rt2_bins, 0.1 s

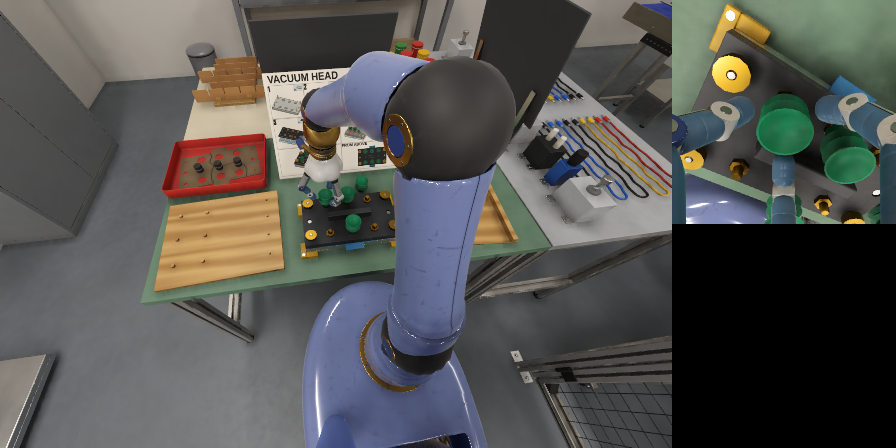R 450 104 95, 1 0 -100, 3 -100 0, 49, tips 0 -32 146, 28 17 147, -28 16 146. Base. Head -9 57. Camera 9 141 635, 53 -8 -84, -15 -99 0

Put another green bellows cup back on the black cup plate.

0 133 120 136 128 128 132 165 128 128 128 128 128 128 128 128 128 128 128 128 128 128
